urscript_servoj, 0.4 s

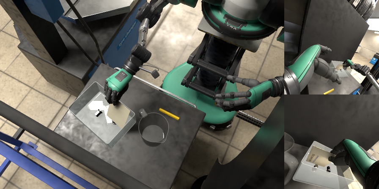R joints 16 34 -8 123 1 -64 45, 576 -282 902, 49 -2 -87, 83 -28 48, 0, tips 13 43 124, 18 53 125, 3 54 125, -12 43 119, -27 51 109. L joints 16 36 3 143 -109 53 -131, 418 67 1097, 8 -92 -39, -93 7 -36, 96, tips 15 12 123, 21 -106 124, 4 -106 125, -13 -107 122, -28 -104 102. Torso joints 209. Camera 830 8 1826, -33 -21 -92, -48 88 -3
servoj([0.2760, 0.5921, -0.1365, 2.1440, 0.0090, -1.1177, 0.7858]) # right
rq_move(255) # right
set_thumb([0.013, 0.043, 0.124]) # right
set_index([0.018, 0.053, 0.125]) # right
set_middle([0.003, 0.054, 0.125]) # right
set_ring([-0.012, 0.043, 0.119]) # right
set_little([-0.027, 0.051, 0.109]) # right
servoj([0.2846, 0.6237, 0.0495, 2.4955, -1.9107, 0.9265, -2.2808]) # left
rq_move(0) # left
set_thumb([0.015, 0.012, 0.123]) # left
set_index([0.021, -0.106, 0.124]) # left
set_middle([0.004, -0.106, 0.125]) # left
set_ring([-0.013, -0.107, 0.122]) # left
set_little([-0.028, -0.104, 0.102]) # left
set_torso([0.209])

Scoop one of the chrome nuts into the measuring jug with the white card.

servoj([0.2661, 0.5816, -0.1283, 2.1425, 0.0271, -1.1287, 0.7960]) # right
set_thumb([0.024, 0.072, 0.110]) # right
set_index([0.019, 0.034, 0.116]) # right
set_middle([0.005, 0.043, 0.119]) # right
set_ring([-0.012, 0.045, 0.120]) # right
servoj([0.2859, 0.6236, 0.0481, 2.4942, -1.9112, 0.9265, -2.2808]) # left
